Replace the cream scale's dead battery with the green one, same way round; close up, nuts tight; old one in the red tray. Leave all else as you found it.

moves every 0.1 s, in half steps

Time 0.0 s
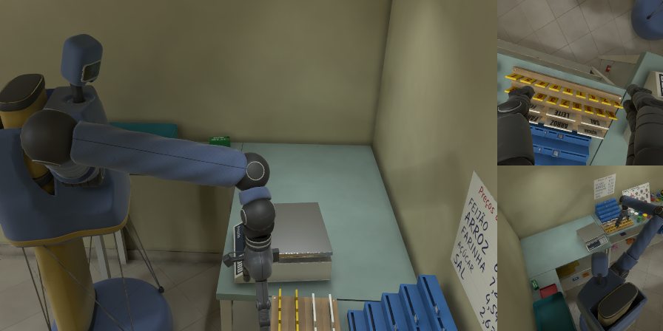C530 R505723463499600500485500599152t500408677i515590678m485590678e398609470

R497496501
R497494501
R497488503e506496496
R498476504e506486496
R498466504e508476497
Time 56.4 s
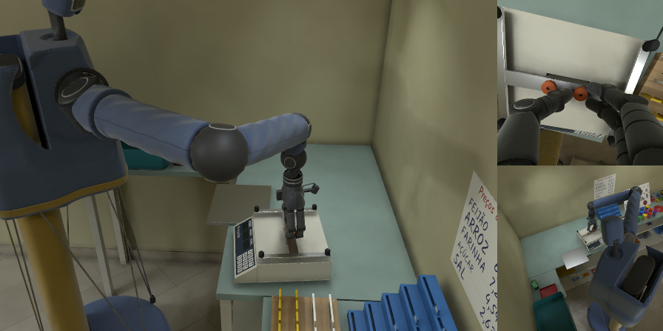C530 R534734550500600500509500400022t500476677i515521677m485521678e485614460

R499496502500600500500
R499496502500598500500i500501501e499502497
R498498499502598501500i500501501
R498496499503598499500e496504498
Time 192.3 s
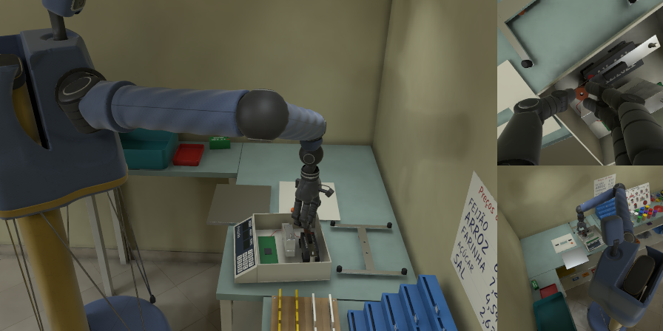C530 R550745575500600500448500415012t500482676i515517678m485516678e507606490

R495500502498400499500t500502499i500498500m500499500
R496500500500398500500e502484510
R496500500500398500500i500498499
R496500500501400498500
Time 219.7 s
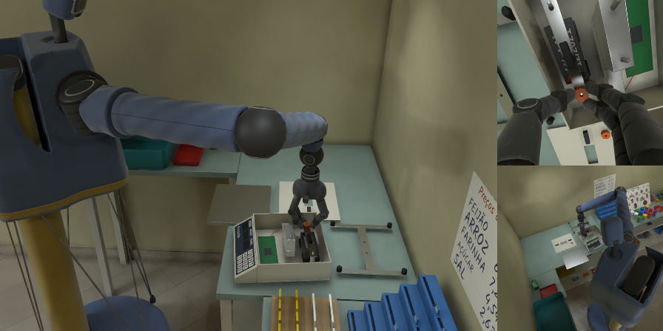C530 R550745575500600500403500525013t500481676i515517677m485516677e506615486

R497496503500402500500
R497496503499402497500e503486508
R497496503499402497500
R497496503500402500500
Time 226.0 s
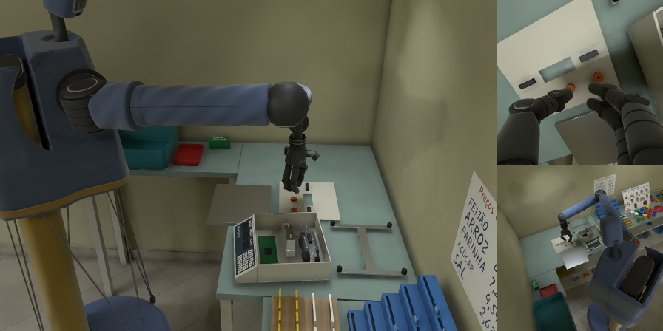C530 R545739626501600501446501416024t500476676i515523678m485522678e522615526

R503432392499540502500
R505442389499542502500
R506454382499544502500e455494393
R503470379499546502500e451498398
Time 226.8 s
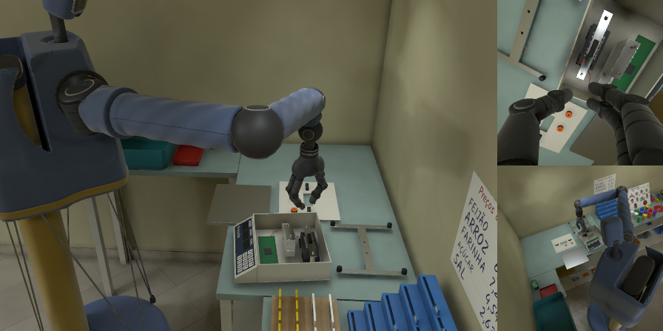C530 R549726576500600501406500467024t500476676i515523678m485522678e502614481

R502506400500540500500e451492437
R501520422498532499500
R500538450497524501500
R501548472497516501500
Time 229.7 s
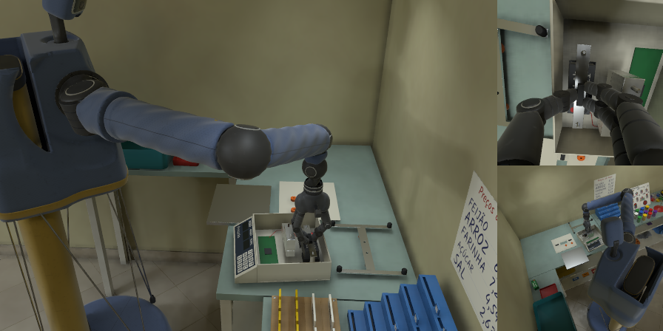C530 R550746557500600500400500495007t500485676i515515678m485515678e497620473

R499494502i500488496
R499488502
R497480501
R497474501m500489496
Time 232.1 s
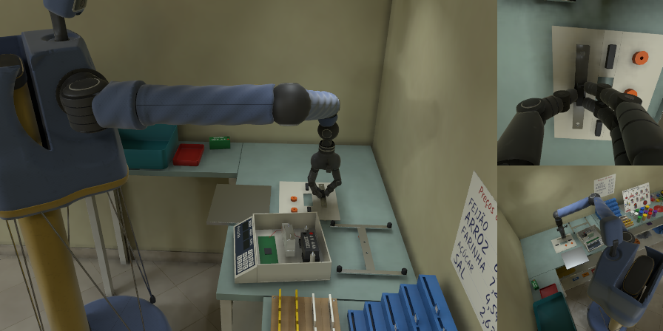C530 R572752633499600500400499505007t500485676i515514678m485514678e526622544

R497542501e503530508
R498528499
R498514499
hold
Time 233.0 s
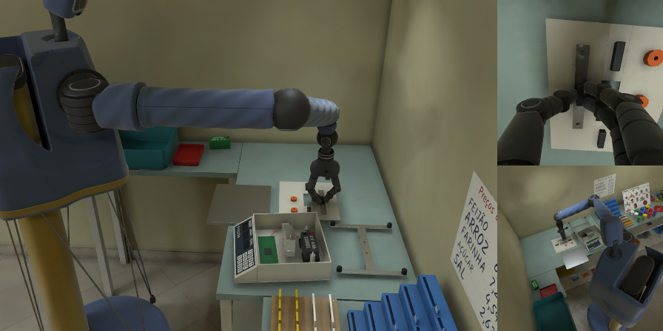C530 R572759633500600500400500505007t500485676i515514678m485514678e526626545

Rt500499500i500501500m500501500
Rt500498500i500502500m500502500
Rt500497500i500503500m500503500
Rt500496500i500504500m500504500
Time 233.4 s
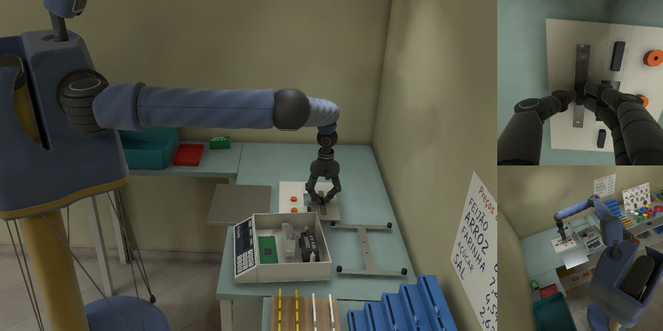C530 R572758633500600500400500505013t500482676i515517678m485517678e526626545

Rt500488500i500512500m500511500
Rt500481500i500519500m500519500
Rt500476500i500524500m500525500
Rt500474500i500526500m500527500
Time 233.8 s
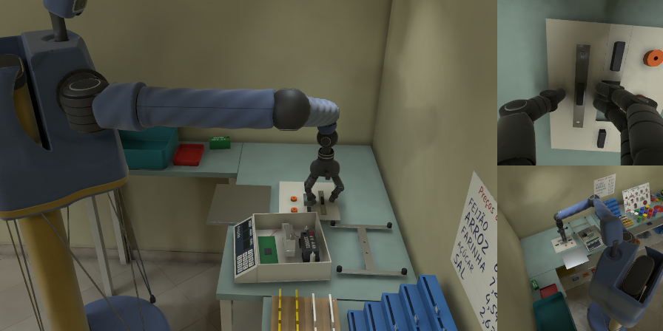C530 R572758633500600500400500505056t500460677i515538679m485539678e526626545

R497496501t500476500i500525500m500525500
hold
Ri500509499
hold
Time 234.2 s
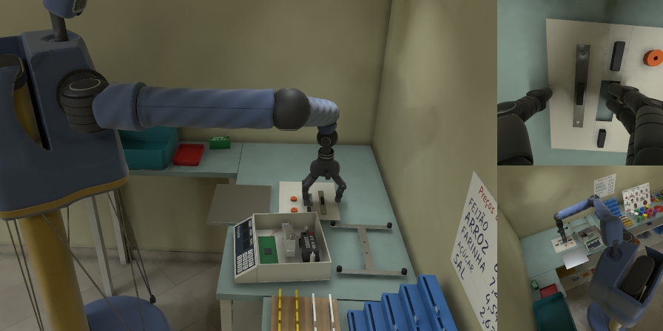C530 R572758633500600500400500505096t500440677i515559678m485559679e526626545

R497494501
R497476501500498500500
R496456498500494500500
R492434483500488500500
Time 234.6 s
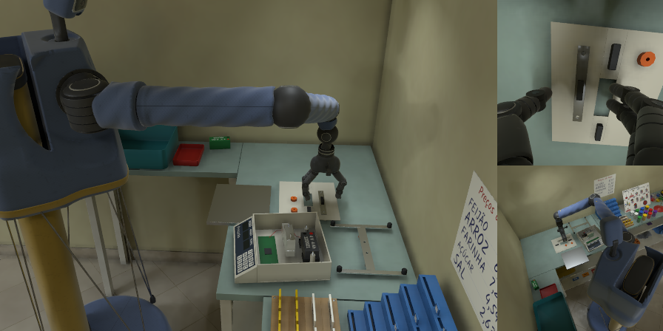C530 R572753632500600500400500502097t500440677i515559678m485559678e526624544

R487422466500480500500
R478418440499470502500
R470426419500464504500e479450423
R465436406500460504500
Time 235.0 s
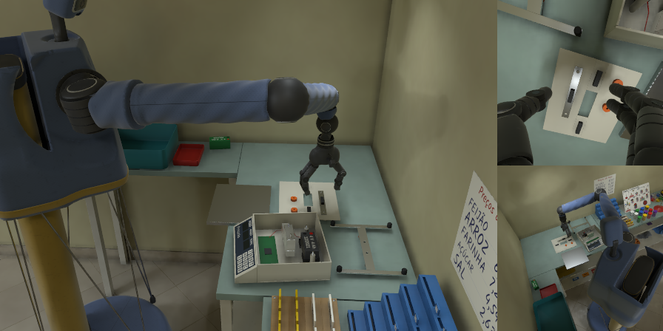C530 R568737618499600501402499480097t500440677i515559678m485559678e523613529

R465442402500456504500
R462454398498454504500
R461466394498452504500
R460480391500450504500
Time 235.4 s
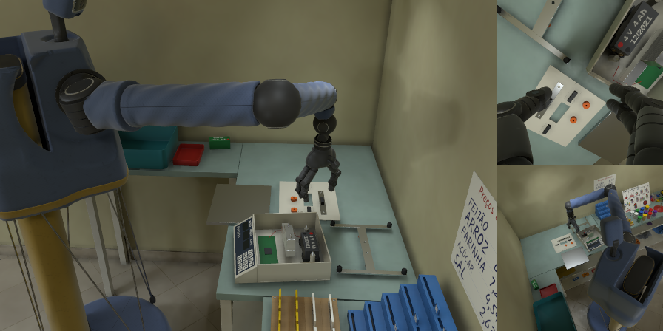C530 R561728596497600500415498448097t500440677i515559678m485559678e515607508

R460490391500448504500e455494408
R461496394500450504500e455496417
R463498401500454504500
R466498409500458504500
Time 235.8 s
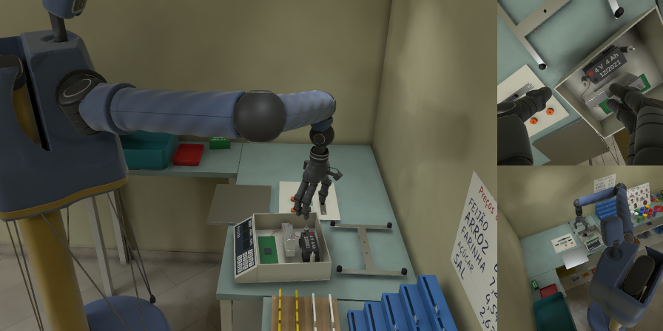C530 R553728574495600500439497421097t500440677i515559678m485559678e505606488

R471500422501464503500
R477512438501470503500
R482524455501474503500
R489530475499482502500
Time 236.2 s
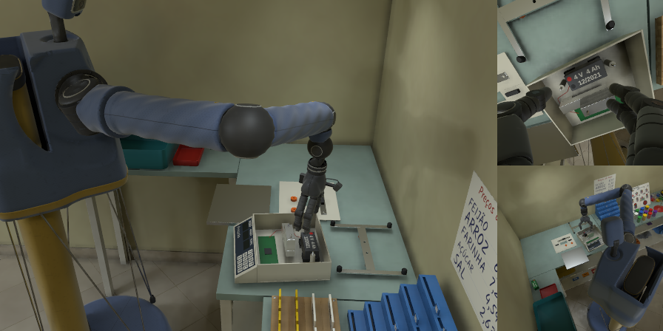C530 R549732561493600500458497410097t500440677i515559678m485559678e498609477

R495530491499490502500
R498518499
hold
R496496500
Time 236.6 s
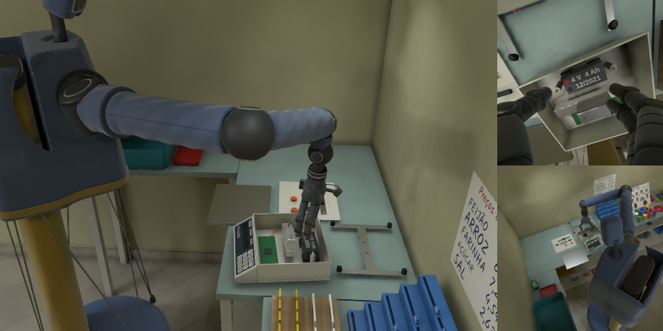C530 R549735561492600500460497408097t500440677i515559678m485559678e499611477

R496496500
Ri500513500m500489500
Ri500515500m500473500
Ri500514500m500470498
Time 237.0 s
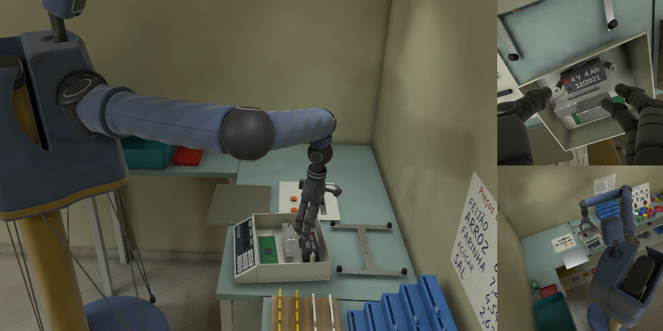C530 R549735560492600500460497409095t500440677i515571678m485542679e499611477

Ri500512500m500469494
Ri500510500m500470491
Ri500506500m500471488
Rm500473486
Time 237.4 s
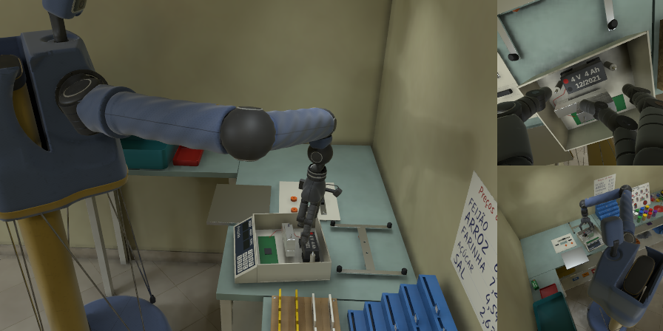C530 R549735560492600500460497409082t500439677i515582678m485505668e499611477

Rm500475484
Rm500477482
Rm500480481
Rm500487483
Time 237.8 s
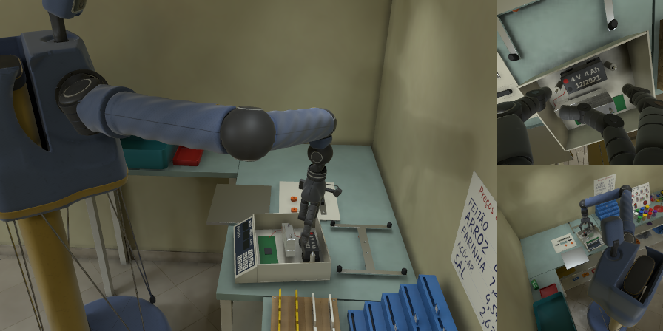C530 R549735561492600500460497409068t500440677i515582678m485478646e499611477

Rm500493486
Rm500497489
R497500501m500499490
R498516499m500500490
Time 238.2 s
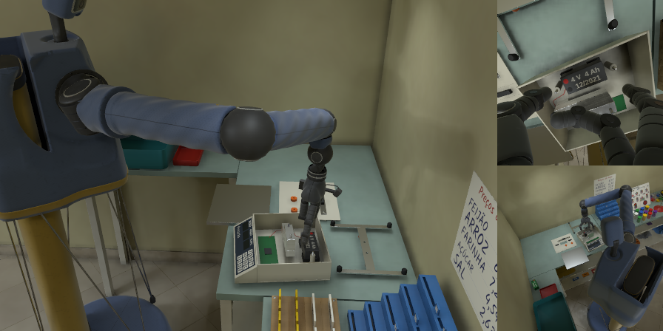C530 R549736561492600500460497409066t500440677i515582678m485473631e499611477

R500534500499502497500m500501490e508510508
R500550500m500501490e510514511
R499556502500502500500
R498554499
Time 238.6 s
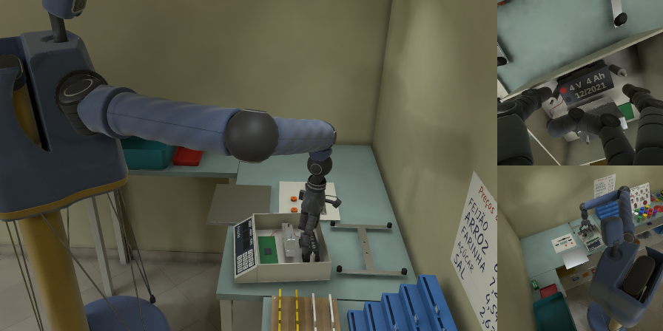C530 R550747560492600499459496409066t500439677i515582678m485474620e501614479

R495542496e505532502
R493526490e495532487
R493512486e489526480
R494504489
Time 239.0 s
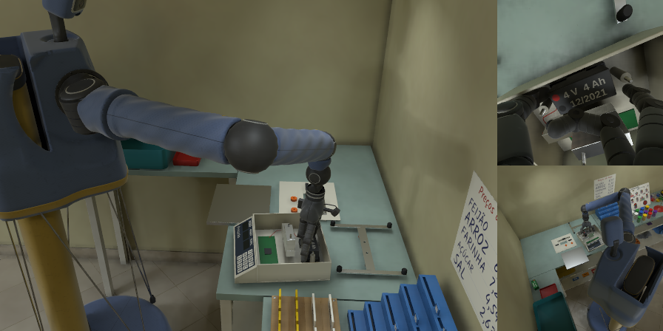C530 R549753558492600500459497409069t500437677i515582678m485474619e500619478

R495498496
hold
hold
Ri500490500
Ri500476503
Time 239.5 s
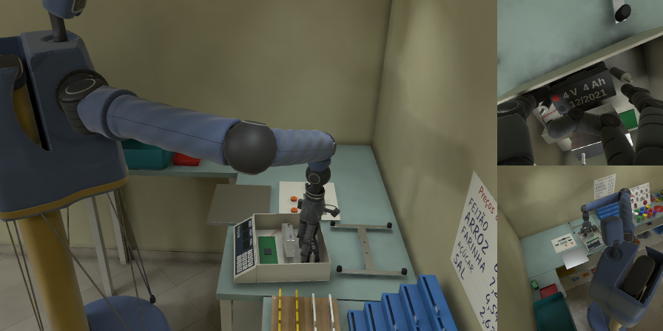C530 R549753558492600500458497409066t500437677i515576679m485474619e500620477

Ri500466504
Ri500466501
Ri500467499
Ri500467498
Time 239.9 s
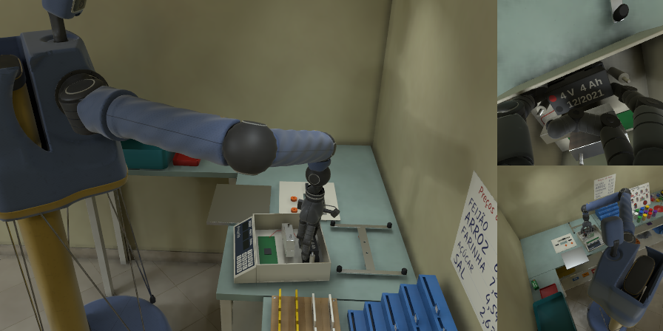C530 R548753557492600500459496409060t500434676i515559681m485474619e500620477

Ri500467497
Ri500467497
hold
hold
R499492506
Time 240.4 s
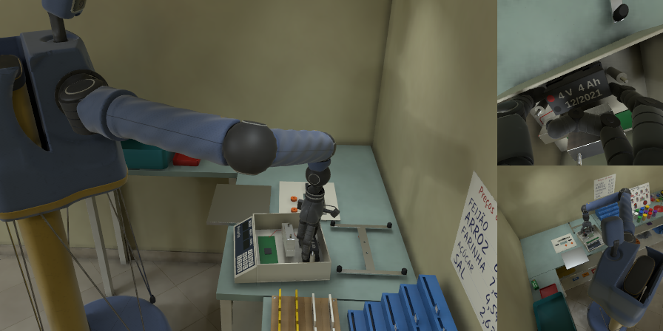C530 R548753557492600499459496409061t500431676i515556682m485474619e500620477

R499488506
R499482506
R499472506
R499458506
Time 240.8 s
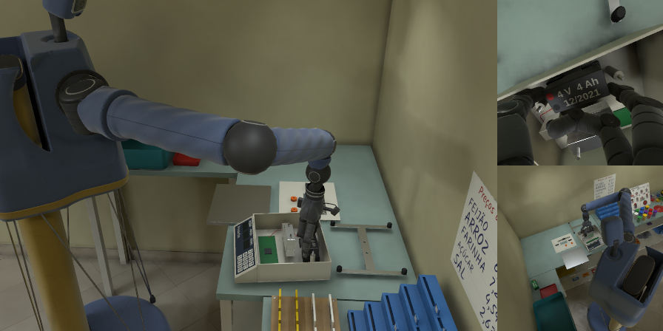C530 R548750557492600499459496409062t500430676i515554682m485474619e500619477

R501440507
R501414507
R497396507e482470481
R487386520501502498500e487464490
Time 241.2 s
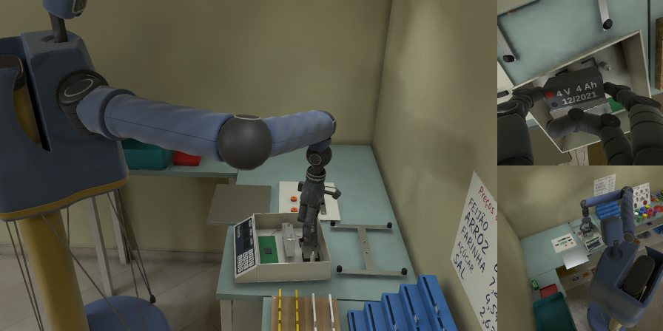C530 R548733558492600500458497409060t500428676i515548682m485474619e497615474

R475386537e497464503
R455418568e513472521
R438460593499502502500e528478541
R429486608e538468558
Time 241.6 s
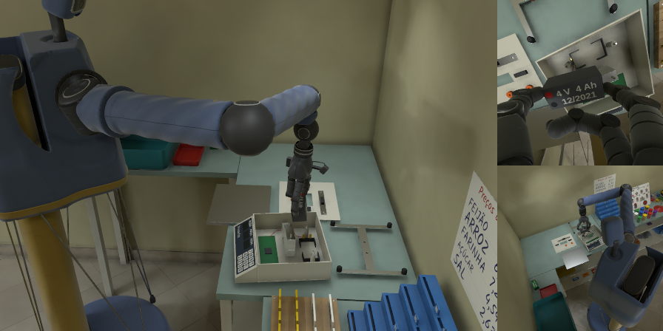C530 R538720573493600500457496410060t500428676i515547682m485474619e499608478

R428490610e538458567
R427492608502502501500e537468566
R425494607e538484569
R426492605e539490571
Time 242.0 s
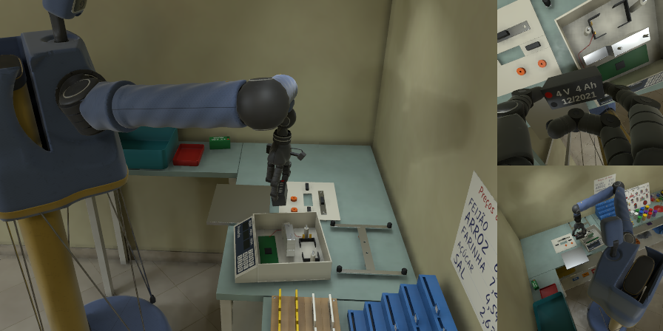C530 R522720595493600499456496410061t500428676i515547682m485474619e507601493

R425492607502502501500e540490583
R427492608e538488587
R427492608e537494595
R427494608502502501500e535496600
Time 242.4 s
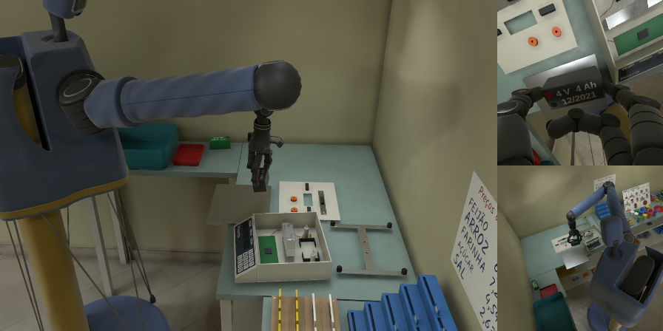C530 R507720617493600499455496411061t500428676i515547682m485474619e516598514

R427494606e530494601
R426492605e527496603
R426492605502502501500e524502611
R427492608e519500615
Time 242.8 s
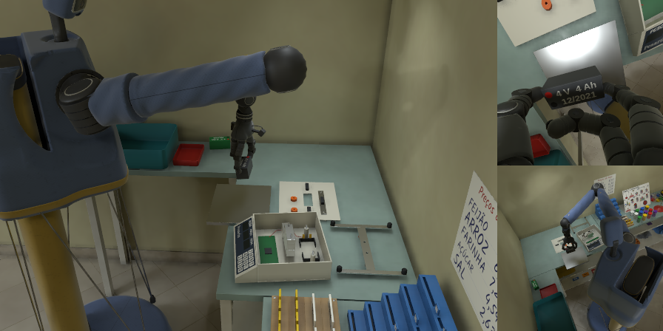C530 R491719639493600499453496412061t500427676i515547682m485474619e522596539

R429494607e513500615
R427494606502502501500e508502617
R426492605e503504617
R426492603e496504618
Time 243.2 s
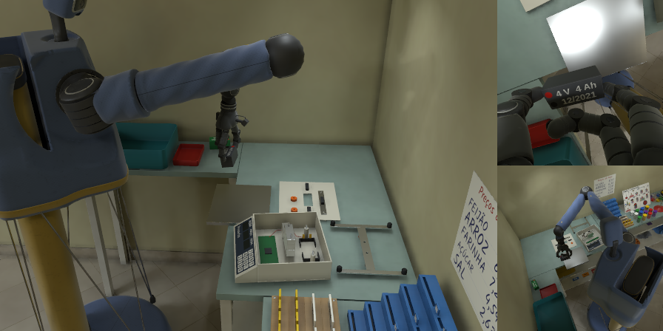C530 R476719661492600499453496412061t500427676i515547682m485474619e523595566

R426494605e492506619
R427494606502502501500e486508616
R426494605e479506617
R428494604503502499500e474508613
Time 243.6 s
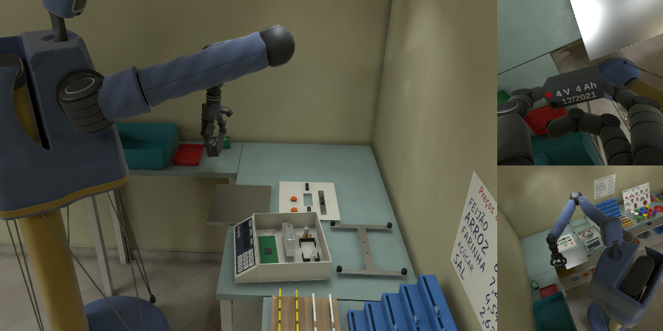C530 R461719683492600499452496413061t500427676i515547682m485474619e519596593

R427494606503502499500e467508616
R426494603e465510609
R426494603502502501500e460510607
R429492602e455508603
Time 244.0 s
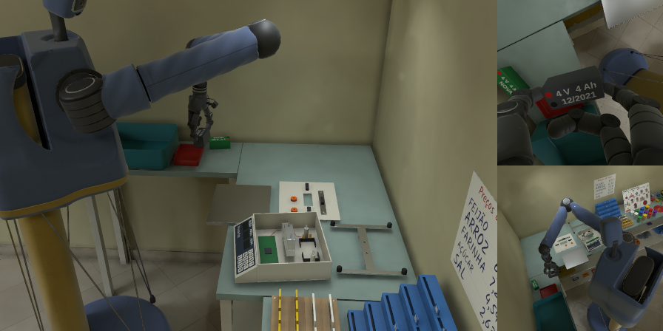C530 R445719705492600500450496413061t500427676i515547682m485474619e511597618

R431494598e453510597
R436494592503502499500e453510588
R442494582e453506578
R450494570
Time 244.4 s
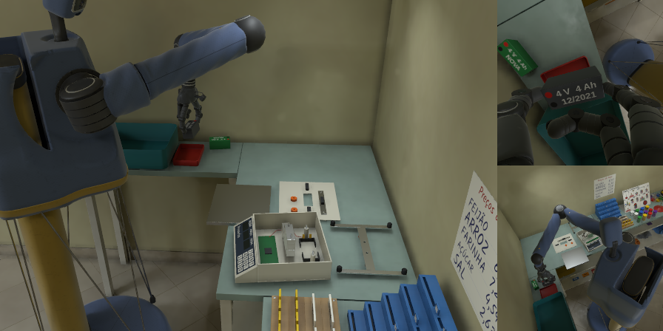C530 R432718724492600500450496414061t500427676i515547682m485474619e499599638

R457494558
R466494548500502500500
R472494538
R484496521
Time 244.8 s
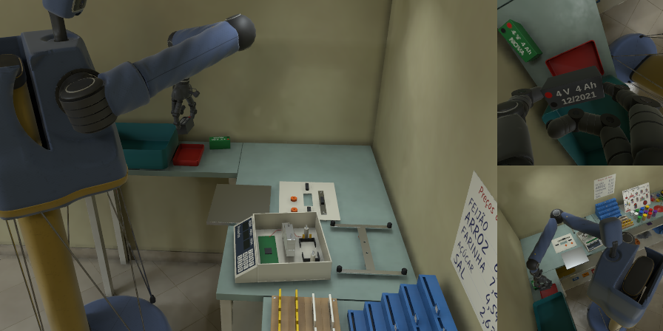C530 R425718734492600499449495414061t500427676i515547682m485474619e492600648

R493496506503500499500
hold
hold
hold
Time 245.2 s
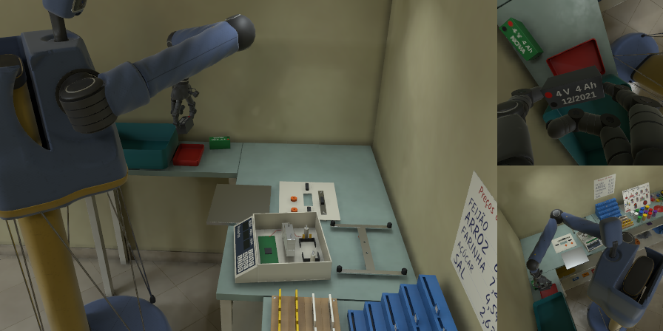C530 R425718734492600500449496414061t500427676i515547682m485474619e491600649

hold
R499496497
hold
hold
hold
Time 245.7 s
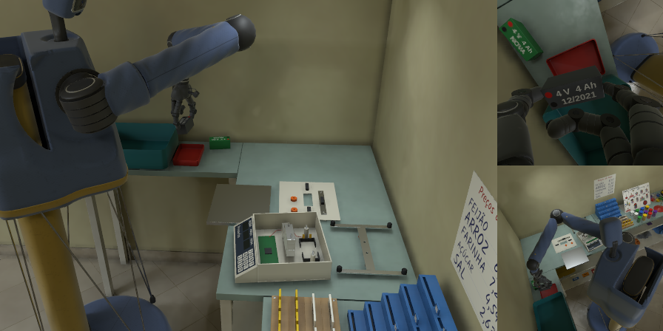C530 R425718734492600500449496414061t500427676i515547682m485474619e492600648

R499526497501496498500
R502558496501490498500
R503586497500486500500
R505592498500486500500e501556513
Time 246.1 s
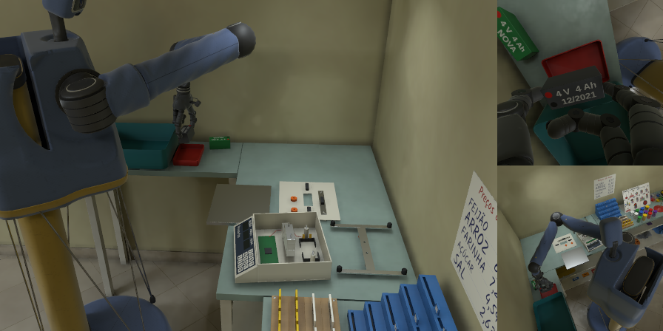C530 R426733733492600500455496411061t500427676i515547682m485474619e492607650

R502592496500490500500e498556514
R499578497501492498500e496550514
R499564497e499542508
R499550497503498499500e501536503
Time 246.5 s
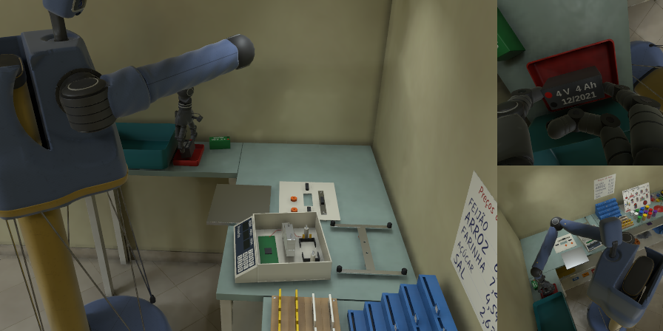C530 R427750733492600499460496409061t500427676i515547682m485474619e491617653

R501536498e502526501
R500522500
R498512499
hold
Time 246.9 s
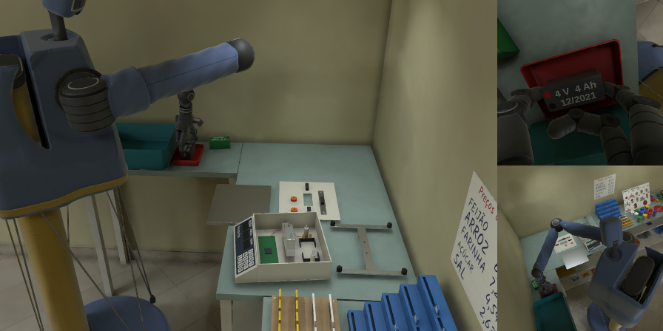C530 R427753733492600500460497408061t500427675i515546681m485474619e491621654

hold
hold
Rt500491501i500516500
Rt500489500i500525499
Rt500488499i500532497
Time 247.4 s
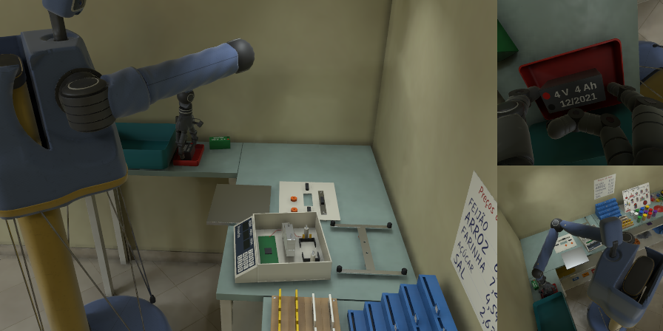C530 R427754733492600500460497408076t500420676i515563682m485474619e491621654

R498500499t500494500i500510498
Rt500498499i500492499
R498496499t500499498i500487499
R497498501t500494496
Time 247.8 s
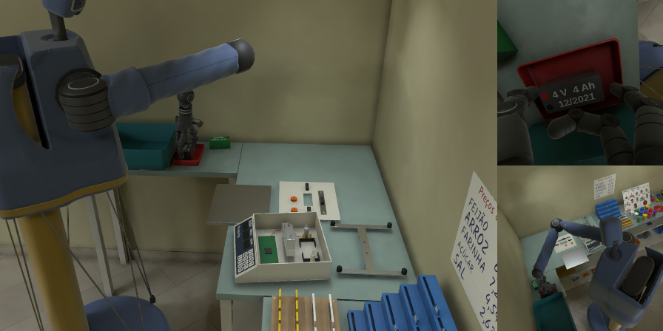C530 R427754733492600500460497408076t500418675i515558680m485474619e491622654

Rt500500499
Rt500503502
Rt500510503
Rt500504503
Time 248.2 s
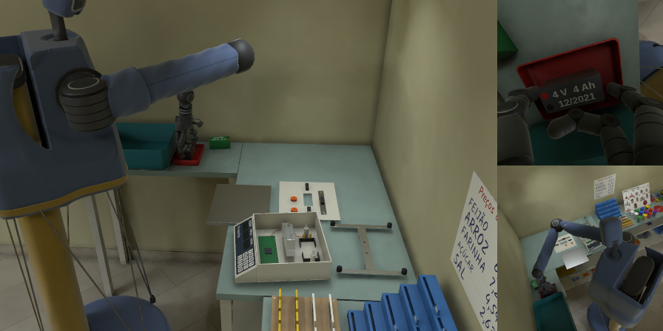C530 R427754733492600500460497408070t500422676i515555680m485474619e491622654

Rt500498501
Rt500496500
R498494499t500495500
R498476499500504500500t500496500
R502456501500512500500t500496500
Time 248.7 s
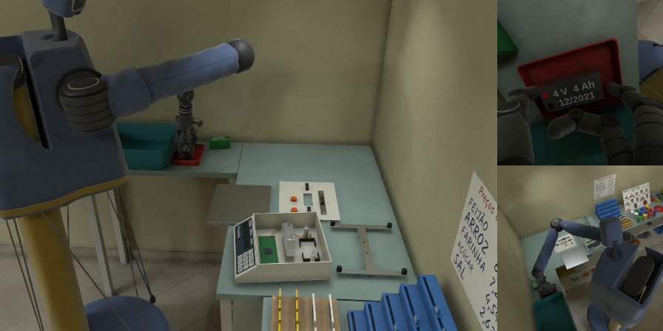C530 R427753733492600500459497409076t500416677i515555680m485474619e491621653

R520450513498530499500
R542456529499552497500
R565472546499576497500
R583486556499590497500
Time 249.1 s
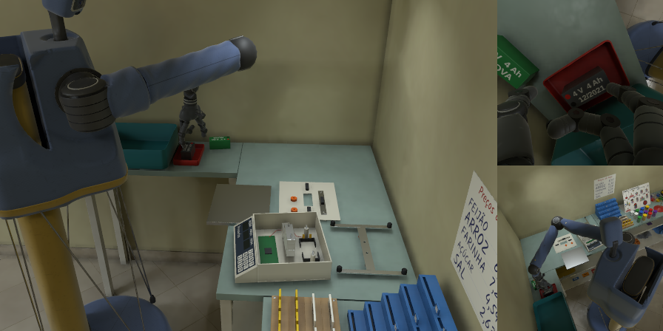C530 R435744739494600502429497430078t500414677i515555680m485474619e493619651

R592494560499596497500e506530496
R587492560501594498500e502526501
R579492554503586499500
R571494548503576499500e494508508
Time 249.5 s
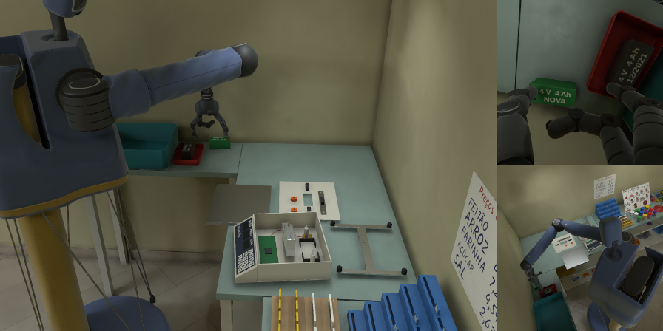C530 R454743752496600505401497490078t500414677i515555680m485474619e494625651

R561494540503566499500e491492511
R550494535503556499500e491498511
R534494526503544499500e498510505
R521496516503534499500
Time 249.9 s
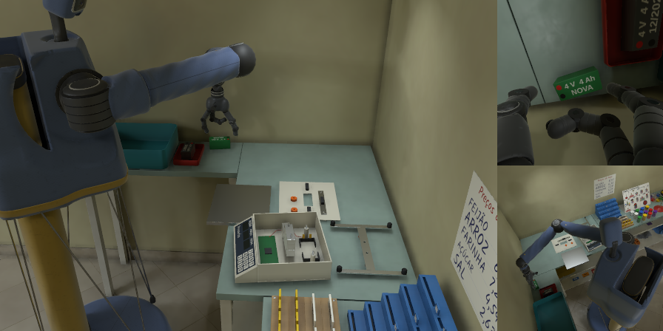C530 R465742759498600507405496532078t500414677i515555680m485474619e492625653

R510496507503518499500
hold
hold
hold
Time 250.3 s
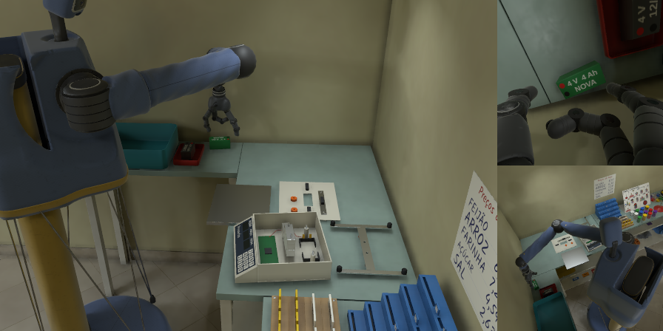C530 R466742760499600508408496540078t500414677i515555680m485474619e492626653

Rt500502499i500512498
Rt500501499i500522499
Rt500502499
Rt500504500i500515500
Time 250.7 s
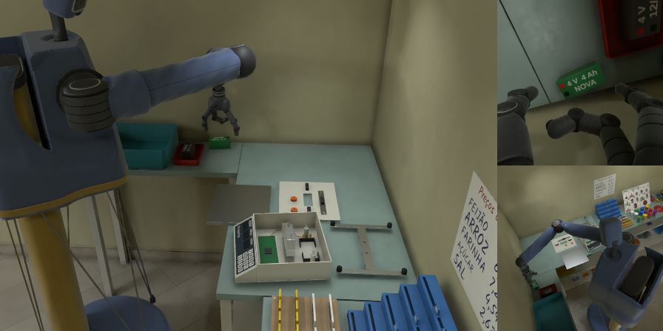C530 R466742760499600508408496539085t500416676i515573679m485474619e492626653

Rt500505500i500509499
Rt500505500i500506499
Rt500506500
Rt500509500
